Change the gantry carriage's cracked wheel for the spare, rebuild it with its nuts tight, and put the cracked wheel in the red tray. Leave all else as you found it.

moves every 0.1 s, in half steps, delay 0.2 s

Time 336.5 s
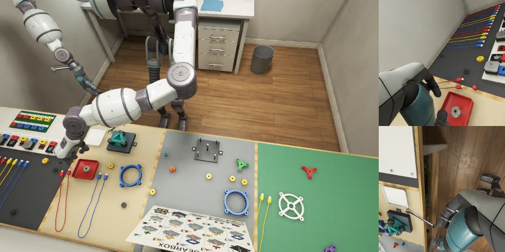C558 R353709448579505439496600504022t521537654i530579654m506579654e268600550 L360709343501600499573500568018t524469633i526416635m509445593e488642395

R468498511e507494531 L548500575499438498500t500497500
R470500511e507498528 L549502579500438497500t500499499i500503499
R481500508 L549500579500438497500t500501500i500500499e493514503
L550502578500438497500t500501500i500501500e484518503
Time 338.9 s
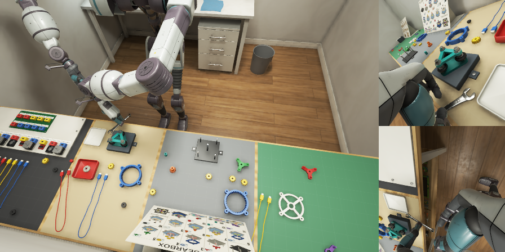C558 R344709451579505439496600504022t521537654i530579654m506579654e270600559 L386736408504600500420503561012t524465634i526419635m509445593e460638398

L500510503498498501500
L501512502498498501500
L500512500
L498512501498500501500
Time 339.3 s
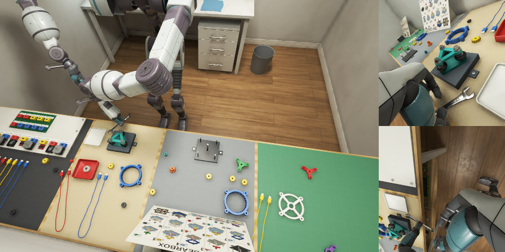C558 R344709451579505439496600504022t521537654i530579654m506579654e270600559 L386737408503600499420503560012t524465634i526419635m509445593e460639398

L498512501497498503500
L500512503
L500512500
L500512500
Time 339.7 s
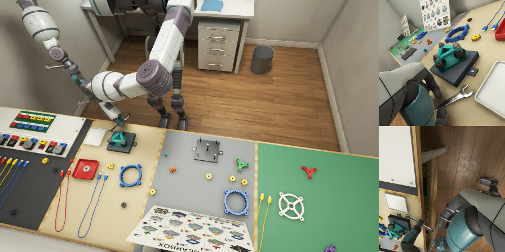C558 R344709451579505439496600504022t521537654i530579654m506579654e270600559 L385739408502600498420503559012t524465634i526419635m509445593e460641398

L500514500
L500514500
L500512500
L500500500
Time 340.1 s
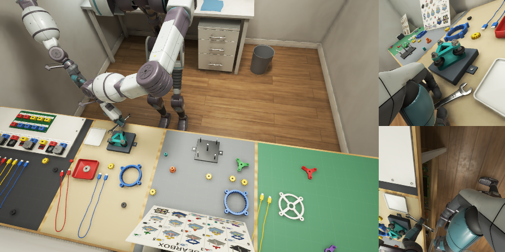C558 R344709451579505439496600504022t521537654i530579654m506579654e270600559 L385742408502600497419503559012t524465633i526419635m509445593e459642399

hold
hold
hold
hold
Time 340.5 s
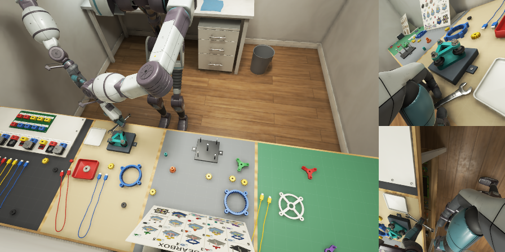C558 R344709451579505439496600504022t521537654i530579654m506579654e270600559 L385742408502600497419503559012t524465633i526419635m509445593e460643399

hold
Lt500498500i500502500
L502502499t500495500i500505500
hold
Li501505500
Li501505500
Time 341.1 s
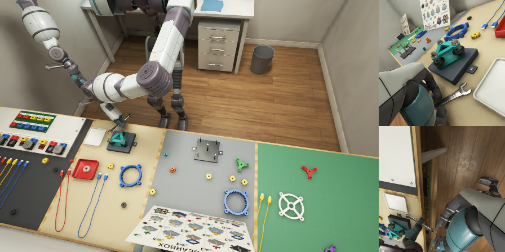C558 R344709451579505439496600504022t521537654i530579654m506579654e270600559 L385742408502600497419503559008t524462633i526422635m509445593e460643399

L500504500t500498500
Lt500497500i500505501
L500502500t500496500
Lt500496500i500505500
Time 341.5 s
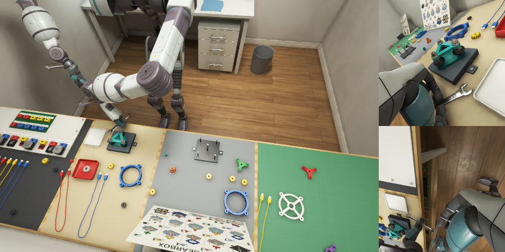C558 R344709451579505439496600504022t521537654i530579654m506579654e270600559 L385742408502600497419503559002t524459633i527428635m509445593e460643399

Lt500500499i500501499
Lt501497498i501503498m500500499
Lt501494497i501506497m500501496
Lt501493497i502507497
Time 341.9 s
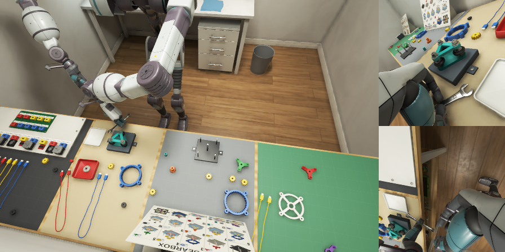C558 R344709451579505439496600504022t521537654i530579654m506579654e270600559 L386742408502600497419503559000t524458633i527430635m509445593e460643399

Li501507497m500500496
Lt500492497i501508497m500500496
Lm500500496
Lm500500496
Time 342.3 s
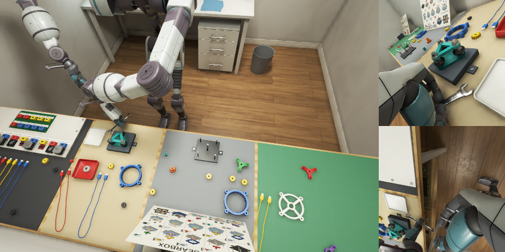C558 R344709451579505439496600504022t521537654i530579654m506579654e270600559 L386742408502600497419503559000t525458633i527430635m509446588e460643399

L498500501
L500492500m500500496
L500482500
L500470500i502508495m500499497
